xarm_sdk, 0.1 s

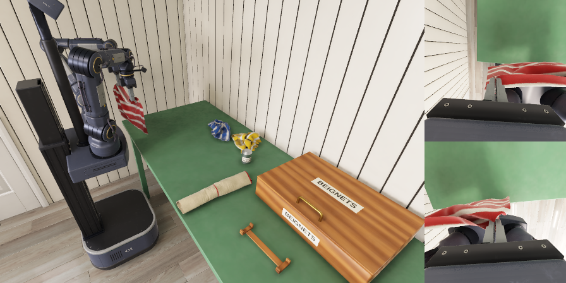R 259 -59 311, -1 0 -100, 1 -100 0, 2. L 257 237 310, 0 0 -100, 0 -100 0, 2. Base. Camera 19 -1288 794, 43 72 -55, 85 -52 -1
right.set_servo_cartesian([259.1, -58.8, 311.1, 180.0, 0.3, 0.4])
right.set_gripper_position(19)
left.set_servo_cartesian([256.6, 237.3, 310.2, 179.9, -0.1, 0.2])
left.set_gripper_position(19)
base.move(0.0, 0.0, 0.0)

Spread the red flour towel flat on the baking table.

right.set_servo_cartesian([248.9, -58.5, 305.7, 180.0, 0.3, 0.3])
right.set_gripper_position(0)
left.set_servo_cartesian([246.5, 237.6, 304.7, 179.9, 0.0, 0.3])
left.set_gripper_position(0)
base.move(0.0, -0.1, 0.0)
